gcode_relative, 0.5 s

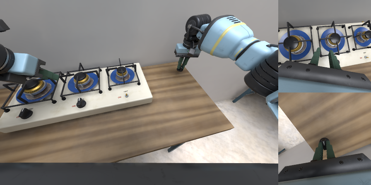R 678 -237 50, -1 1 -100, 3 100 1, 12. L 465 314 171, 49 -4 -87, -10 -100 -1, 28. Base. Head 0 52. Camera 201 0 419, 62 0 -79, 0 -100 0

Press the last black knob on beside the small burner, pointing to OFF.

T1 G91 G1 X-25.4 Y30.5 Z9.8 A-0.7 B0.1 C-20.6 S0.3
